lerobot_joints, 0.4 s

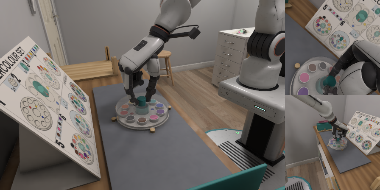R joints 5 8 114 -3 25 -11, 650 -28 73, 0 0 -100, 100 -6 0, 10, tips 22 44 176, 22 86 178, 10 64 89, -14 61 79, -31 59 72. Torso joints 380. Camera 895 443 367, -42 -78 -47, -87 49 -4
{"j1.pos": 5.3, "j2.pos": 7.7, "j3.pos": 113.6, "j4.pos": -3.2, "j5.pos": 25.2, "j6.pos": -11.1, "grip.pos": 7, "thumb_x.pos": 21.7, "thumb_y.pos": 44.0, "thumb_z.pos": 176.3, "index_x.pos": 22.1, "index_y.pos": 86.2, "index_z.pos": 177.7, "middle_x.pos": 9.7, "middle_y.pos": 64.0, "middle_z.pos": 89.0, "ring_x.pos": -14.2, "ring_y.pos": 61.0, "ring_z.pos": 79.4, "little_x.pos": -31.1, "little_y.pos": 59.4, "little_z.pos": 71.9, "t1.pos": 379.5}

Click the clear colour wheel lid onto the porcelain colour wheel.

{"j1.pos": 5.2, "j2.pos": 8.2, "j3.pos": 114.1, "j4.pos": -2.9, "j5.pos": 24.1, "j6.pos": -10.7, "grip.pos": 0, "thumb_x.pos": 22.6, "thumb_y.pos": 63.5, "thumb_z.pos": 170.8, "index_x.pos": 25.1, "index_y.pos": 67.2, "index_z.pos": 171.2, "middle_x.pos": 9.6, "middle_y.pos": 63.2, "middle_z.pos": 89.7, "ring_x.pos": -14.6, "ring_y.pos": 61.2, "ring_z.pos": 79.4, "little_x.pos": -30.3, "little_y.pos": 59.1, "little_z.pos": 72.4, "t1.pos": 379.4}
